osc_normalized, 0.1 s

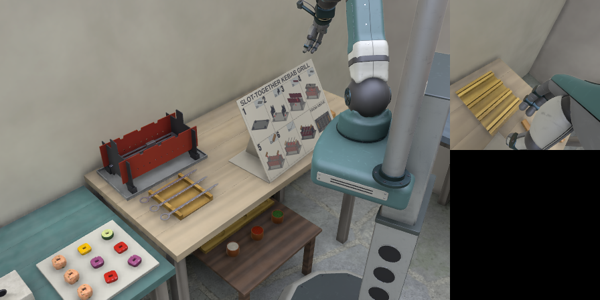R 397 -479 299, 30 29 -91, -4 -95 -31, 41, tips 15 19 124, 21 75 126, 4 75 125. Base. Camera -146 1130 1042, 40 -70 -59, -88 -48 -2

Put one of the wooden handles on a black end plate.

[-0.103, -0.070, -0.104, 0.014, 0.003, -0.057, 0.15, 0.000, 0.000, 0.000, 0.000, 0.000, 0.000, 0.000, 0.000, 0.000, 0.000, 0.000, 0.000]
